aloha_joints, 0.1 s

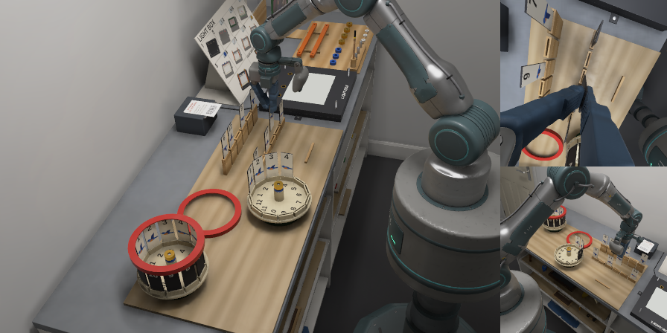R joints 42 42 89 0 49 -114, 486 -413 165, 0 0 -100, -95 31 0, 2. Torso joints 260. Base. Camera 455 1032 1175, 6 -75 -65, -100 -2 -7
[0.735, 0.734, 1.550, -0.004, 0.852, -1.989, 0.02, 0.260, 0.000, 0.000, 0.000]

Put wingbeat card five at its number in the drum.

[0.719, 0.633, 1.595, 0.006, 0.913, -1.812, 0.00, 0.260, 0.000, 0.000, 0.000]
